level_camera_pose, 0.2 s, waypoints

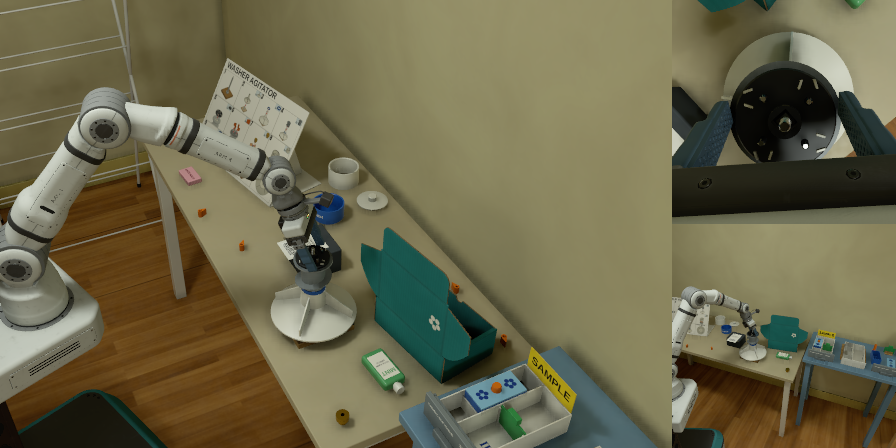R -37 1193 1382, 36 93 -6, -17 0 -99, 83. Base. Camera 1409, 1 62 78, 100 -1 0
R491798596536593494483500401083 B500500500

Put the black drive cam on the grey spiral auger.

R491798596536593494483500401097
